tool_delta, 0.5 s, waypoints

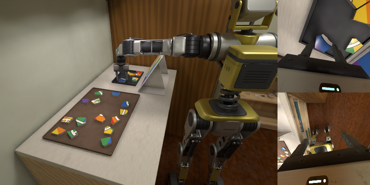R 593 183 957, 0 100 0, 100 0 -6, 110. L -131 550 1045, 0 100 0, 100 0 3, 61. Base. Camera 1441, 0 54 84, 100 0 0

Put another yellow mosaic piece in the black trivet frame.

R500499501 L452472477499500490504 B501500500
